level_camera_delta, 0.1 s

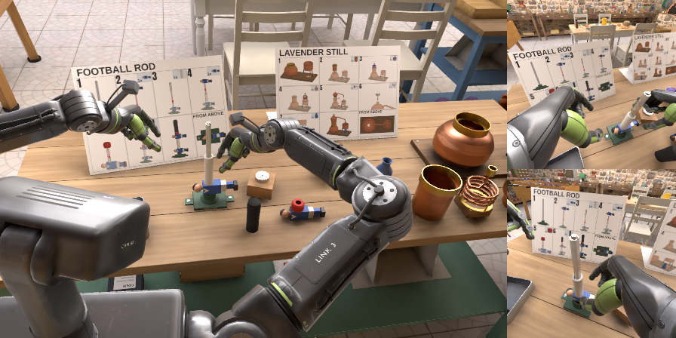R -41 683 833, -53 84 -8, -17 -2 98, 23, tips 15 20 125, 16 74 126, 6 44 74, -10 40 66, -22 39 59. L -196 610 813, 59 81 9, 17 -2 -98, 25, tips 15 -19 124, 15 -75 125, 6 -44 74, -10 -40 66, -22 -39 60. Base. Camera 1609, 4 65 76, 100 -6 0

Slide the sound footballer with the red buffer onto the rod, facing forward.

R547497496500500499501t500500500i500500500m500500500r500500500l500500500 L500500500t500501500i500500500m500500500r500500500l500500500 B500500500
